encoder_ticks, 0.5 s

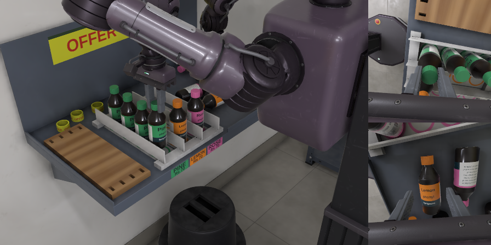R joints 115 29 -124 105 -63 16 -101, 473 -128 96, 0 1 -100, 99 -11 0, 58. L joints 130 38 -126 120 -67 22 82, 418 164 160, 0 0 -100, 100 9 0, 26. Torso joints 769. Base. Camera -314 784 743, 59 -58 -56, -71 -70 -2
3359,2379,632,3239,1333,2228,900,58,3525,2477,614,3414,1290,2294,2981,26,769,0,0,2048

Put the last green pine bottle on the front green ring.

3357,2371,630,3234,1329,2230,901,58,3501,2473,604,3412,1306,2268,2991,16,769,0,0,2048
